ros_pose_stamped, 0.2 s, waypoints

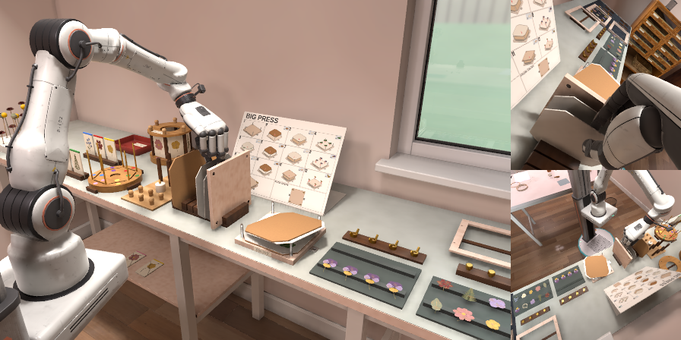R 570 -200 191, -1 1 -100, -35 -94 -1, 3, tips 21 49 177, 23 84 178, 9 62 105, -14 58 93, -30 56 84. Base. Camera -538 -658 664, 88 25 -39, 27 -96 -2
pose: {position: {x: 0.5703, y: -0.2000, z: 0.1906}, orientation: {x: -0.984, y: 0.178, z: 0.004, w: 0.004}}
gripper: {position: 0.0028}
thumb: {thumb_x: 0.0213, thumb_y: 0.0489, thumb_z: 0.1766}
index: {index_x: 0.0226, index_y: 0.0841, index_z: 0.1779}
middle: {middle_x: 0.0087, middle_y: 0.0620, middle_z: 0.1054}
ring: {ring_x: -0.0139, ring_y: 0.0575, ring_z: 0.0934}
little: {little_x: -0.0302, little_y: 0.0555, little_z: 0.0843}
base: {forward: 0.0000, left: 0.0000, turn_left: 0.000}

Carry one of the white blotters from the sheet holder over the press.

gripper: {position: 0.0000}
thumb: {thumb_x: 0.0213, thumb_y: 0.0539, thumb_z: 0.1766}
index: {index_x: 0.0226, index_y: 0.0801, index_z: 0.1779}
middle: {middle_x: 0.0084, middle_y: 0.0614, middle_z: 0.1049}
ring: {ring_x: -0.0140, ring_y: 0.0575, ring_z: 0.0926}
little: {little_x: -0.0304, little_y: 0.0557, little_z: 0.0838}
